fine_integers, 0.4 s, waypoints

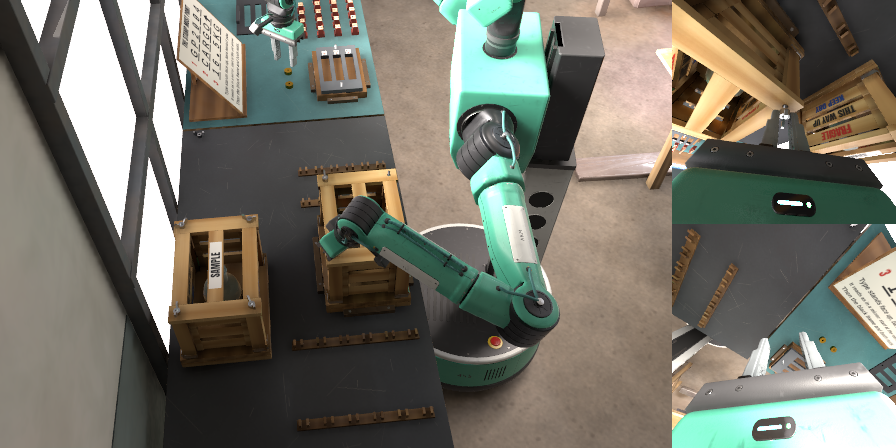R 604 -166 270, 0 0 -100, 89 -46 0, 44. L 402 447 222, 31 -29 -91, 69 73 0, 14. Base. Camera 272 1384 1472, 8 -63 -77, -99 -11 -2
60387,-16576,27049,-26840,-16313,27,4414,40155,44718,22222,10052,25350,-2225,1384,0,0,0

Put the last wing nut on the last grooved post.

66910,-15320,24720,-23409,-21805,1041,4413,40177,44729,22247,10052,25344,-2219,0,-20,10,-4
